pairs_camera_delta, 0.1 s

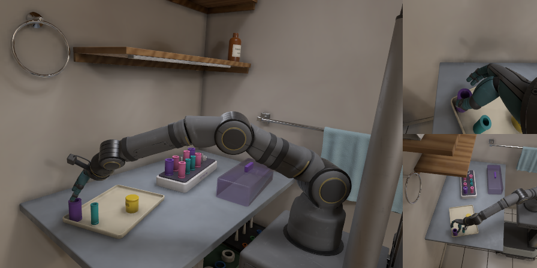R -374 175 786, -57 82 4, -27 -24 93, 47, tips 13 9 105, 18 68 105, 3 69 106. Base. Camera 466, 6 -97 -23

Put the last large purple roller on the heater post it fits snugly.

position x=+0 y=+2 z=+2 grip=+1 thumb thumb_x=+0 thumb_y=+0 thumb_z=+0 index index_x=+0 index_y=+0 index_z=+0 middle middle_x=+0 middle_y=+0 middle_z=+0 | base forward=+0 left=+0 turn_left=+0.0
